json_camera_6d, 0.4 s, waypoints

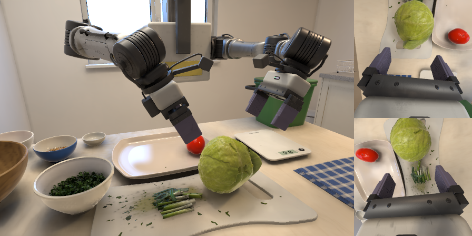R 15 15 479, 48 78 39, 25 31 -92, 94. L 211 -5 529, -46 88 16, -24 -30 92, 94. Camera 1214, -2 -95 -31
{"right": {"position": [0.015, 0.015, 0.479], "rotation": [0.841, -0.540, 0.044, 0.245, 0.307, -0.920], "gripper": 0.094}, "left": {"position": [0.211, -0.005, 0.529], "rotation": [-0.856, -0.380, -0.350, -0.245, -0.299, 0.922], "gripper": 0.094}}

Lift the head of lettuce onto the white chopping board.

{"done": true}
